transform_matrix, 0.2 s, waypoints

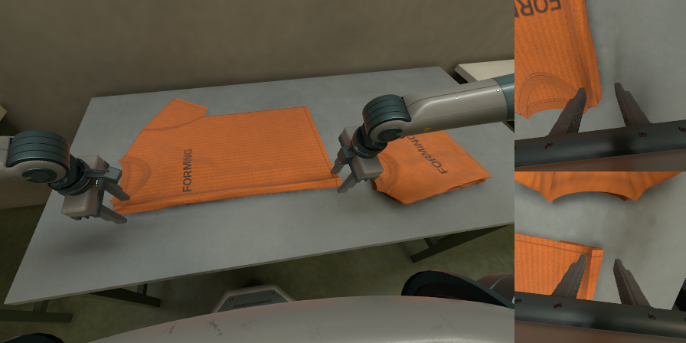R 439 -295 846, 11 0 -99, -99 -2 -11, 51. L 432 314 845, 11 0 -99, -99 -1 -11, 54. Base. Head -8 55. Camera 126 -10 1393, 56 -8 -82, -14 -99 0
right matrix: 0.016 -0.994 0.107 0.439 -1.000 -0.016 0.001 -0.295 0.000 -0.107 -0.994 0.846; gripper: 0.051
left matrix: 0.012 -0.994 0.109 0.432 -1.000 -0.012 0.001 0.314 0.001 -0.109 -0.994 0.845; gripper: 0.054
base: 0.000 0.000 0.000
head: -0.139 0.962

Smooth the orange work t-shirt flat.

right matrix: 0.016 -0.998 0.053 0.440 -1.000 -0.016 0.000 -0.295 0.001 -0.053 -0.999 0.867; gripper: 0.056
left matrix: 0.012 -0.998 0.055 0.433 -1.000 -0.012 -0.001 0.314 0.002 -0.055 -0.998 0.866
